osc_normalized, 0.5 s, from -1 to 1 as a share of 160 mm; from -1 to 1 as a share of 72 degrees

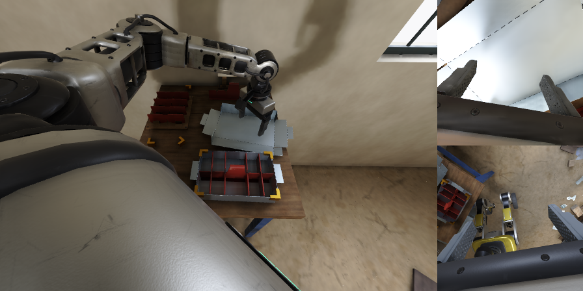R 338 -208 459, 0 0 -100, 0 -100 0, 110. L 476 239 42, 0 0 -100, 24 97 0, 97. Base. Head 42 54. Camera 94 50 464, 44 40 -81, 67 -74 0

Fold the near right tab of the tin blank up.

[0.000, 0.000, 0.000, 0.000, 0.000, 0.000, -1.00, -0.119, -0.562, 0.032, 0.001, -0.002, 0.103, -0.92, 0.000, 0.000, 0.000, 0.000, 0.000]
